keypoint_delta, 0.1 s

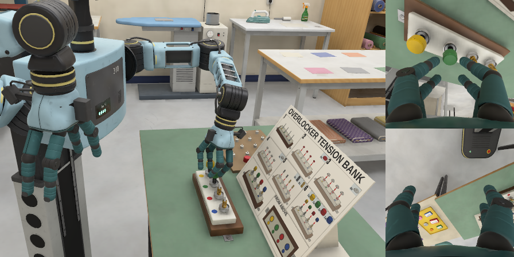R -191 312 481, 0 100 0, 28 0 96, 112, tips 19 -66 131, 19 66 131, -19 66 131, -19 -66 131. L 80 550 869, -21 97 -14, 57 0 -82, 32, tips 19 24 131, 19 -24 131, -19 -24 131, -19 24 131. Base. Camera 660, 2 44 90, 100 -5 0

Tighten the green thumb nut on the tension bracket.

R500500500500500500500500500 L492500507559499502509499444t500501500i500500500m500500500 B500500500
